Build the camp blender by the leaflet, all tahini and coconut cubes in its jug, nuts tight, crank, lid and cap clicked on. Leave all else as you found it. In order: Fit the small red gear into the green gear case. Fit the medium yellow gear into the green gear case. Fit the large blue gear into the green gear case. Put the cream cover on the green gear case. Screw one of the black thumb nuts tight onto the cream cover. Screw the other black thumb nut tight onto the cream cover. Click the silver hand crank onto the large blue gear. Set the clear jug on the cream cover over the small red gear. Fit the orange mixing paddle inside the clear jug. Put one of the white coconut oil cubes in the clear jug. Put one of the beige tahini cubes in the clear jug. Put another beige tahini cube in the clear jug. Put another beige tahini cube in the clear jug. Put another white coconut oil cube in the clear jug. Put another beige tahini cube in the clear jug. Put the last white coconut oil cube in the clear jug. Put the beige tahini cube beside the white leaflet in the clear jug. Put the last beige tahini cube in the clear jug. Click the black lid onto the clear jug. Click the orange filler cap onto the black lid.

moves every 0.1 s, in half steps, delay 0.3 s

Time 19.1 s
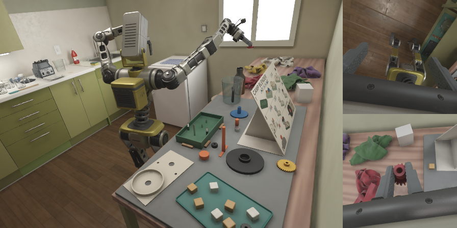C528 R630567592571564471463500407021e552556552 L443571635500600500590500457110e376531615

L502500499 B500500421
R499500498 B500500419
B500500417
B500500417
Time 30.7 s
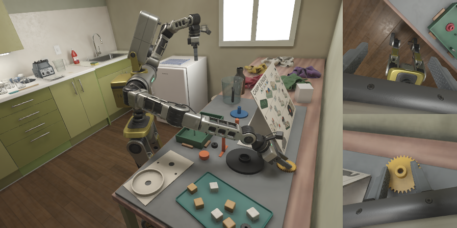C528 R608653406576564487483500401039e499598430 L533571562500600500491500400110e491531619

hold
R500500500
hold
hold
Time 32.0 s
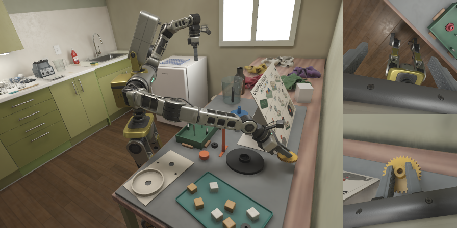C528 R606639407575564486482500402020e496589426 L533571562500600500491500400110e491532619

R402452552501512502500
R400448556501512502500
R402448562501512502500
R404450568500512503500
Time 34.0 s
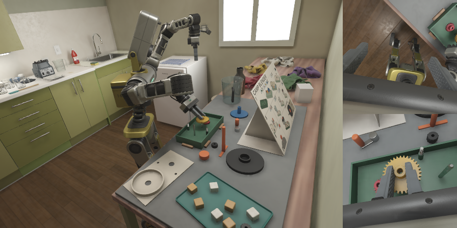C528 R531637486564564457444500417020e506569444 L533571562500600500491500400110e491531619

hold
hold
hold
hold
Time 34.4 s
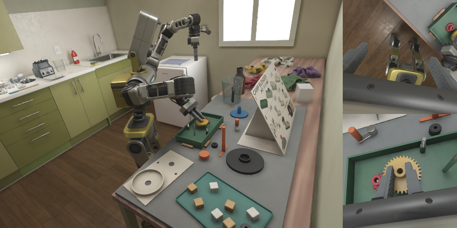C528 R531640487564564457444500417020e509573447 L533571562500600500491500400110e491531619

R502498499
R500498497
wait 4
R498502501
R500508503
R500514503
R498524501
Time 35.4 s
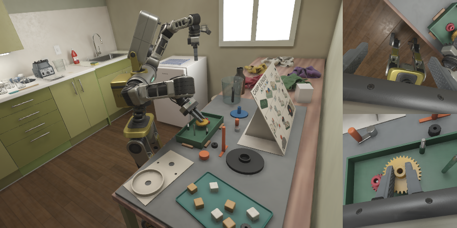C528 R531640487564564457444500417020e509573447 L533571562500600500491500400110e491531619

R500530500
R500528500
R500522500
hold
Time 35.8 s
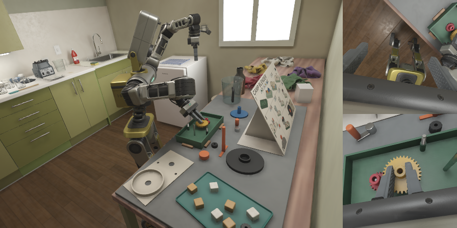C528 R530643487564564457444500417020e510575448 L533571562500600500491500400110e491531619

hold
hold
R500500500500500500518
hold
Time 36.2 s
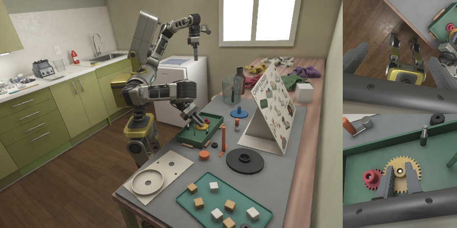C528 R531648487564564457444500417020e511578449 L533571562500600500491500400110e491531619

hold
hold
R500494500
R500482500
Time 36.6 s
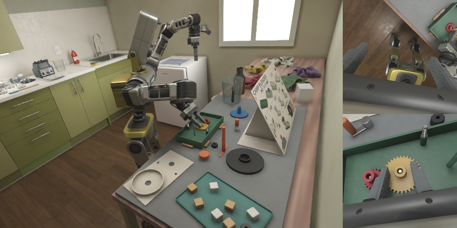C528 R531648487564564457444500417038e511578449 L533571562500600500491500400110e491531619

R508468504500498503500e492470496
R523454513500492510500
R545452529500484520500
R570460542499476528500
R587470552500468533500
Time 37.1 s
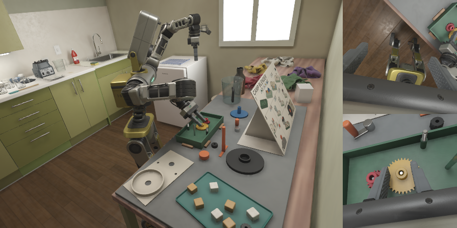C528 R531644487563565458445500417038e510575448 L533571562500600500491500400110e491531619

R595478558502462536500
R597486562504458538500
R601494564504456535500
R600504562507454532500
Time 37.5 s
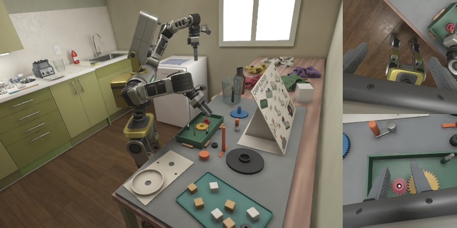C528 R545635495556576467460490409038e507568446 L533571562500600500491500400110e491532619

R597512562509454528500
R589516558511456524500
R580518552510460520500
R572520545509464516500
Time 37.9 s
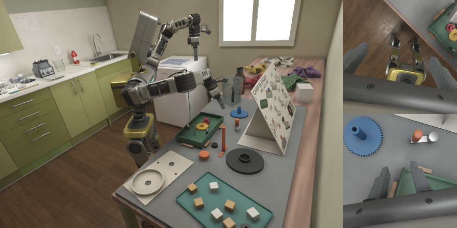C528 R566634509541590486494487401038e511571454 L533571562500600500491500400110e491531619

R555520536507472512500
R538518526504480509500
R521512514504488505500
hold
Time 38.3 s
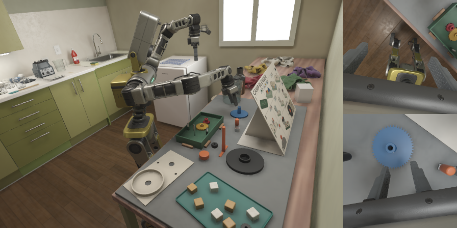C528 R584636520527596503525496403038e517580469 L533571562500600500491500400110e491531619

hold
R500502500499500498500
R500502500
R500512500
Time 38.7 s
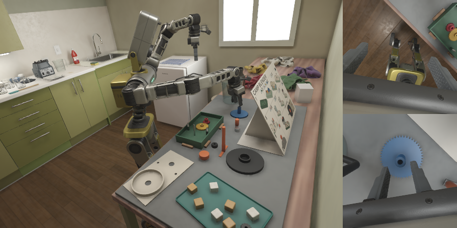C528 R590639524522597509534501406038e517584479 L533571562500600500491500400110e491532619

R503524500
R506538501
R510546503
R510542503
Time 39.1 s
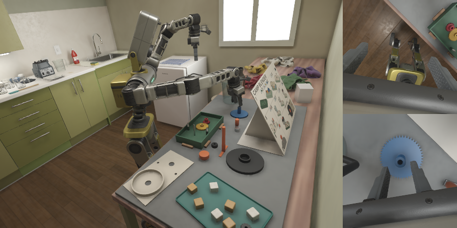C528 R590640524523597508534500406038e518584479 L533571562500600500491500400110e491532619

R507530502
R503516500
hold
hold
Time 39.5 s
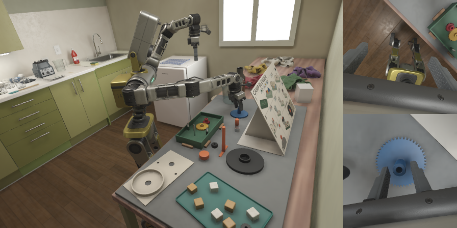C528 R592649524523597508534500406038e518590483 L533571562500600500491500400110e491532619

R500500500500500500462
hold
hold
hold
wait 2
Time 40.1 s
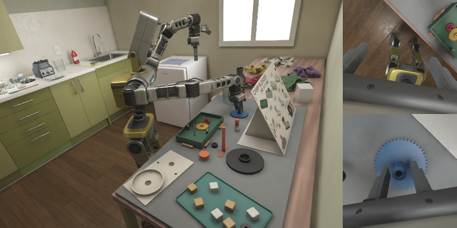C528 R592651524523597508534500406038e518591483 L533571562500600500491500400110e491532619

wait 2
R500488500
R496474498500498500500
R482456486498490501500
R463446471498480501500
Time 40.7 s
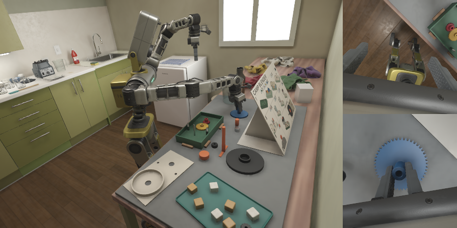C528 R592650524523597508534500406021e518590483 L533571562500600500491500400110e491532619

R440442455498468504500
R422446444496458505500
R413452438496452505500
R407456435496450505500
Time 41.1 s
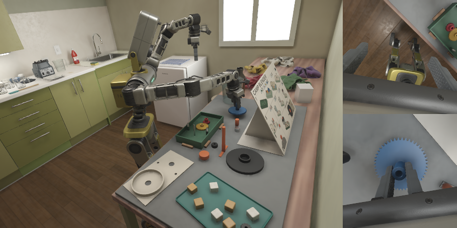C528 R584639518521597510547499412021e517583468 L533571562500600500491500400110e491532619

R405460432499450506500
R405464432501448504500
R404468430501448504500
R404472430500448503500
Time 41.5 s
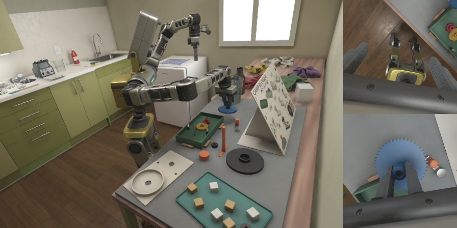C528 R567631506515598513572498431021e511578450 L533571562500600500491500400110e491532619

R404478430501446502500
R401484430502446503500
R400490428504446502500
R403496428506446501500
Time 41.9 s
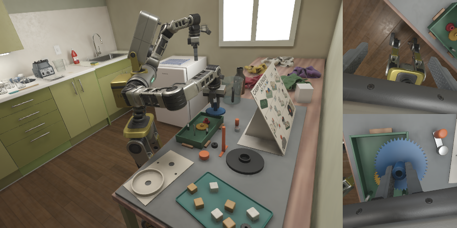C528 R544624490507598519595500468021e494578425 L533571562500600500491500400110e491532619

R411506437506452501500
R427512447504460502500
R452514466503472500500
R475514484503486500500
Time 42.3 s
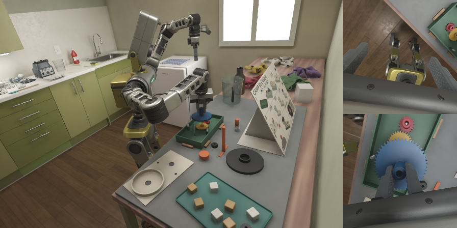C528 R526622476500597522600500502021e480581414 L533571562500600500491500400110e491532619

R492510493500494500500
R498504497
hold
hold
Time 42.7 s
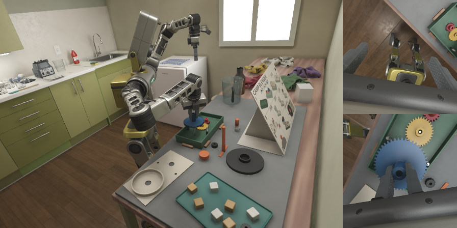C528 R517625470496597524598500519021e468584408 L533571562500600500491500400110e491532619

R500506500
R500514500
R500526500
R502538499
R500548500e497506500
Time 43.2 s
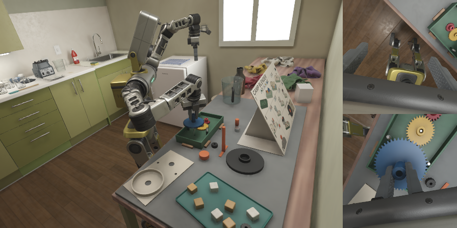C528 R517626470496597524598500519021e467584408 L533571562500600500491500400110e491532619

R499552498
R500550500
R500548500
R500534500
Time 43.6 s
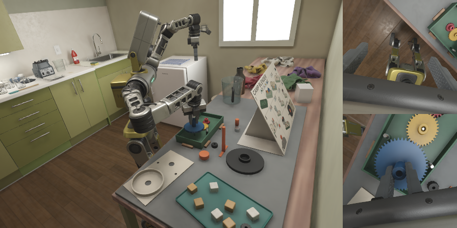C528 R517636470495597524598500519021e466586408 L533571562500600500491500400110e491531619

R500520500
R500510500
hold
hold
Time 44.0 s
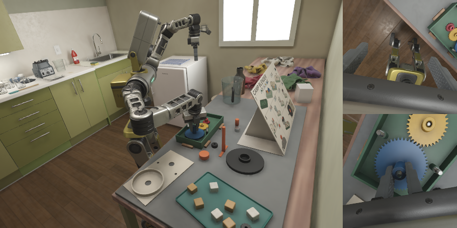C528 R517644470496597524598500519021e466589408 L533571562500600500491500400110e491531619

R500500500500500500518
hold
hold
hold
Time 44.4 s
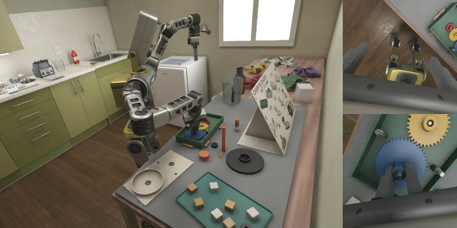C528 R517645470495597524598500519021e467589408 L533571562500600500491500400110e491531619

R500492500
R500478500
R499456498
R496432495
R485428481499494498500
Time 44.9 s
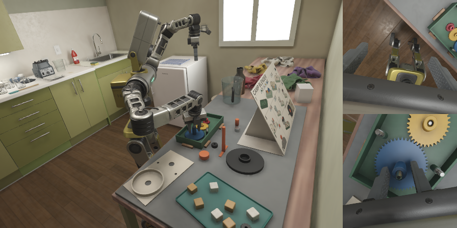C528 R517645470495597524598500519039e467589408 L533571562500600500491500400110e491531619

R470440457496488498500
R452464434494482495500
R436486413491476494500
R428504402490472493490
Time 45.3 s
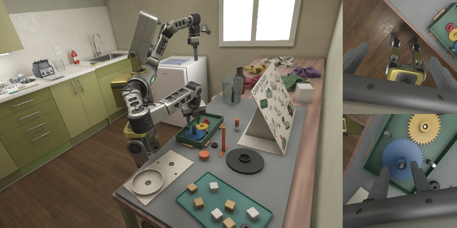C528 R516632468496597523598499521039e464586407 L533571562500600500491500400110e491531619

R425514399490470493500
R425524399489470496500e376518512
R428530399489472496500e384522523
R429538401489472496500e393522531
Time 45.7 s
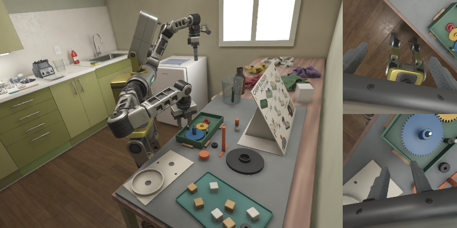C528 R503628451497599517593496537039e444587404 L533571562500600500491500400110e491531619

R430544402488472497500e397516536
R432548408488474497500e415510540
R439550416489476498500e426506539
R451544432492480499500e449506532
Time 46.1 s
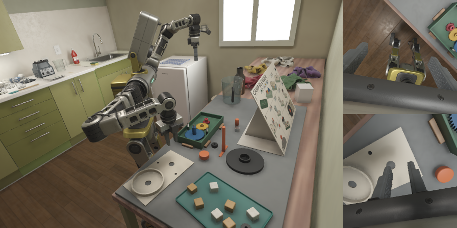C528 R487634429499600509583496556029e418591408 L533571562500600500491500400110e491532619

R468534454494486499500e466500521
R485520477496492498500e486500511
R496508491
hold
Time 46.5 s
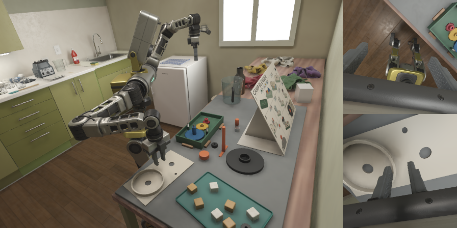C528 R474644411500600502572499570029e402593416 L533571562500600500491500400110e491531619

hold
hold
R502510503
R502520503
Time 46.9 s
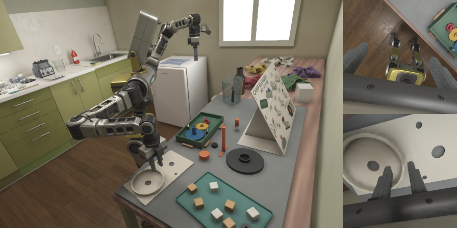C528 R472647408500600500569500572029e400593418 L533571562500600500491500400110e491531619

R504532502
R503538500
R501532502
R500522500
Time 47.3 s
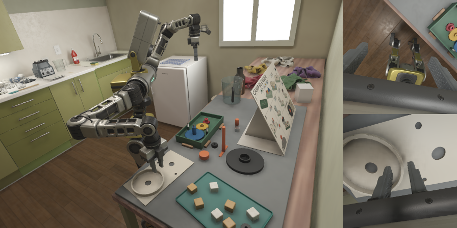C528 R472650408500600500569500572029e400593418 L533571562500600500491500400110e491531619

R500512500
hold
hold
R500500500500500500471
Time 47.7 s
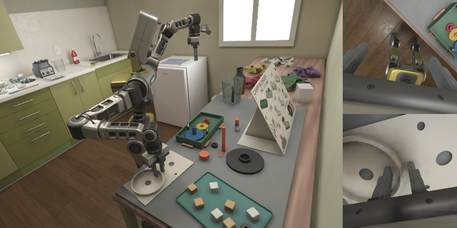C528 R472656408500600500569500572029e401592417 L533571562500600500491500400110e491531619

hold
hold
hold
hold
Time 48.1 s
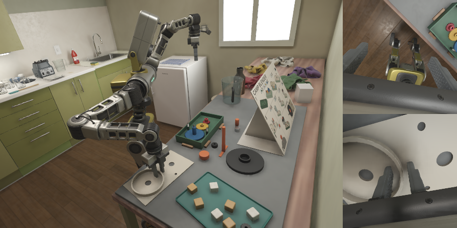C528 R472656408500600500569500572012e401592417 L533571562500600500491500400110e491531619

hold
R501488502
R502476503500504500500
R509460516500518500500e508506497
R521446531500534500500e517506489
R539440551500554500500e536504478
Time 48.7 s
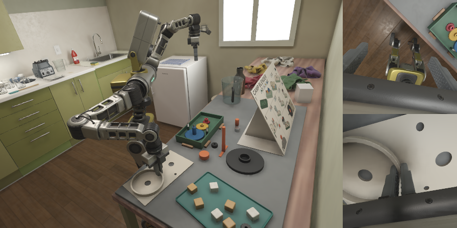C528 R473655409500600500569500572006e401592417 L533571562500600500491500400110e491531619

R548444566501572502500e559498468
R554452574500584500500e569496465
R557460578500588500500
R558466579502588499500
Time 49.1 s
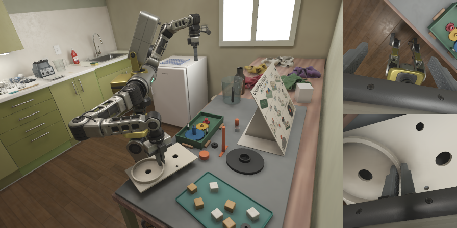C528 R477645415500600500585500553006e405593415 L533571562500600500491500400110e491532619

R555470579502588499500
R556472580500590500500
R557472582500592500500
R559476584502594499500
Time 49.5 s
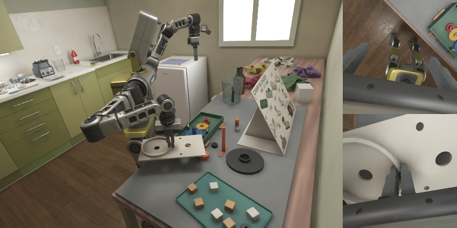C528 R491635434500600500599500484006e427590406 L533571562500600500491500400110e491531619

R561480584502594499500
R560486585500596500500
R561492587500598500500e616474530
R561498587502598499500e610474542
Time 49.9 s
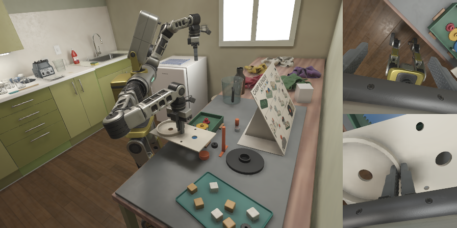C528 R503630451500600500566500425006e453585405 L533571562500600500491500400110e491531619

R561498584502596499500e603480550
R557502582500590500500e593482552
R551508574500582500500
R540510555500564497500
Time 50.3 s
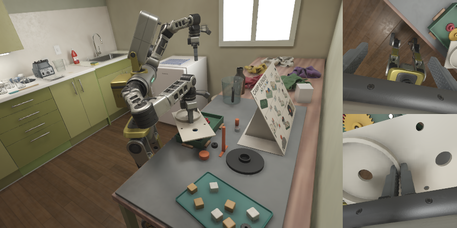C528 R517628470500600500500500400006e478581413 L533571562500600500491500400110e491531619

R524510532500540497500
R511508514500520500500
hold
hold
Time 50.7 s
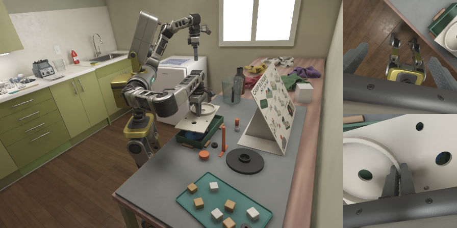C528 R526630483500600500451500413006e490579421 L533571563500600500491500400110e491532619

hold
hold
hold
R500508500
R501518502
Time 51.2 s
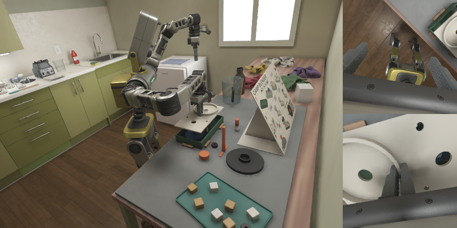C528 R527631485500600500444500417006e492579423 L533571562500600500491500400110e491532619

R500528500
R500536500
R500542500
R500542500
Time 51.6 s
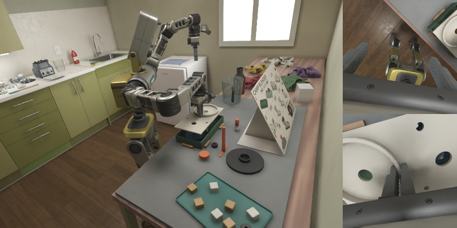C528 R528634485500600500444500417006e492580423 L533571562500600500491500400110e491532619

R500534500
R500522500
R500510500
hold
